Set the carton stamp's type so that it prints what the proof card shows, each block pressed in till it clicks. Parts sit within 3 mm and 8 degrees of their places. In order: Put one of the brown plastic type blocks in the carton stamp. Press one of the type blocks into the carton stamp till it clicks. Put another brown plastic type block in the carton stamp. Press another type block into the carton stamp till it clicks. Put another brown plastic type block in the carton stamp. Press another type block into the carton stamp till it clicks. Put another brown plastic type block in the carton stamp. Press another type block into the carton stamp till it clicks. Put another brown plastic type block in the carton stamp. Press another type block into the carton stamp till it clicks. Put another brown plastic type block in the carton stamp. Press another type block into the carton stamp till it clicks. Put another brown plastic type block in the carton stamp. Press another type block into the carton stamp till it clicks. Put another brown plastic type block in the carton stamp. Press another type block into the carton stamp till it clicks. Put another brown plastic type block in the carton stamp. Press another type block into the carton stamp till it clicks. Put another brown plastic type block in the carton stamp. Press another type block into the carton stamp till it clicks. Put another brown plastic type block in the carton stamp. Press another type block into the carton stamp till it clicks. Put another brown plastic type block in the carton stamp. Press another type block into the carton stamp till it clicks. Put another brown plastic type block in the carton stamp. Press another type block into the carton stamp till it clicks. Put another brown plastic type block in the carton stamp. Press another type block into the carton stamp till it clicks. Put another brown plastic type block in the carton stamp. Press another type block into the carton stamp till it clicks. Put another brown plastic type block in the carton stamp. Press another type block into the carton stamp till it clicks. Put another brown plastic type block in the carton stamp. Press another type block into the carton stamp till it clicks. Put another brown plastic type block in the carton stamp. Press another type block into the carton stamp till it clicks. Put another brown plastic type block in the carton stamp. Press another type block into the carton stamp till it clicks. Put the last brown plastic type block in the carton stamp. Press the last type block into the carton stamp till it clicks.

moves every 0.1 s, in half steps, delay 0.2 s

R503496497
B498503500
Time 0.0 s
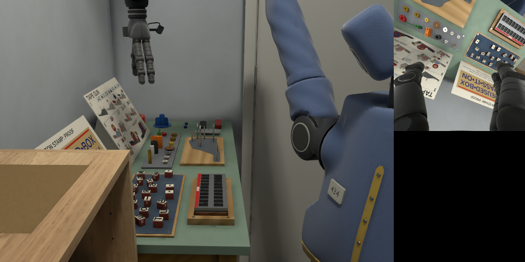C517 R455547564501600500535500406152t500408677i515590678m485590678e566468585

B494511500
R506496498 B489522500
B483533500
B478543501
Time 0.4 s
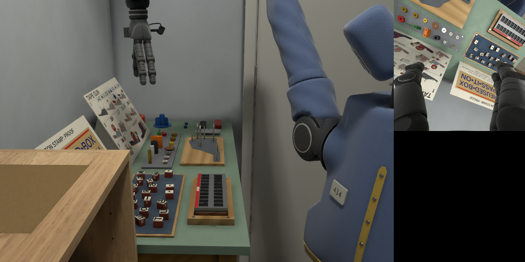C517 R458547562501600500535499406152t500408677i515590678m485590678e567468583

B474550501
B472555500
B471557500
B470557501
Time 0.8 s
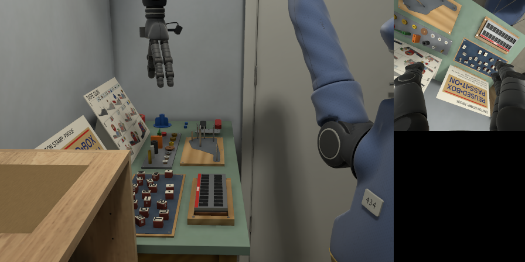C517 R476547545501600500535500406152t500408677i515590678m485590678e586468566

B471555501
B474550500
B478544500
B483534500
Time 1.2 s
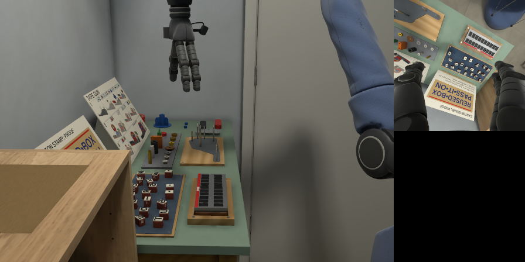C517 R495547527501600500535500406152t500408677i515590678m485590678e605468548

B488523500
B494512500
R501498502
hold
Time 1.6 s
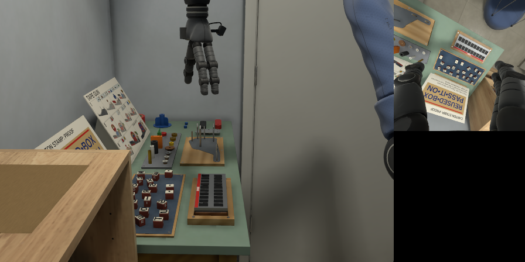C517 R504547519501600500535500406152t500408677i515590678m485590678e613468540

hold
hold
hold
hold
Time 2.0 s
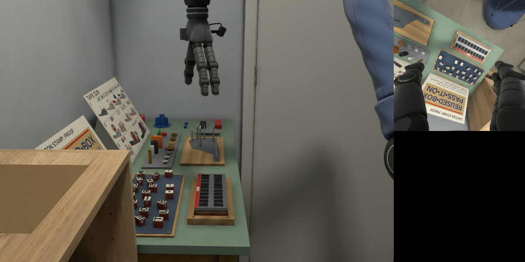C517 R504547519501600500535500406152t500408677i515590678m485590678e614468540

hold
R488496495500510500500t500506500i500494500m500494500
R471496493500522500500t500512500i500488500m500488500
R451498489500532500500t500511500i500489500m500489500
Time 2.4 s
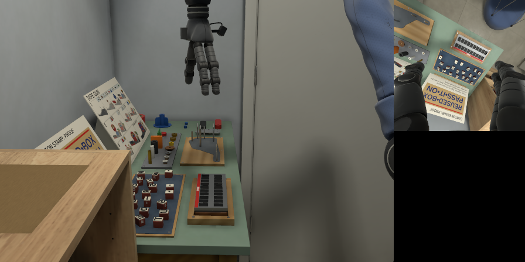C517 R503547518501600500533500405152t500410677i515589678m485589678e613468539

R440502488498540501500t500509499i500490499m500490499e439506481
R443518488498544501500t500507499i500490499m500490499e449506483
R454538489498544501500t500506500i500489500m500489500e457514499
R469552492498544501500t500506500i500488500m500488500e472520516
